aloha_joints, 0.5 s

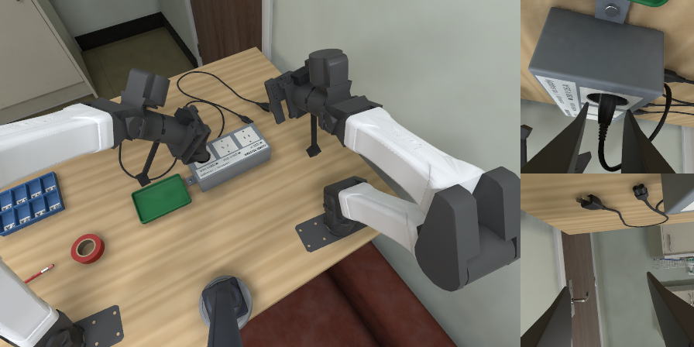R joints -2 -45 153 6 82 -9, 349 -296 129, 90 10 -42, -15 98 -9, 75. L joints 47 16 105 21 65 -28, 330 -64 75, 8 -70 -71, 99 11 0, 36. Camera -97 -28 631, 48 -22 -85, -41 -91 0
[0.814, 0.275, 1.837, 0.358, 1.135, -0.492, 0.48, -0.041, -0.778, 2.677, 0.105, 1.434, -0.160, 1.00]

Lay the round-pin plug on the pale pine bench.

[0.816, 0.276, 1.834, 0.359, 1.130, -0.489, 0.03, -0.041, -0.778, 2.677, 0.105, 1.434, -0.160, 1.00]
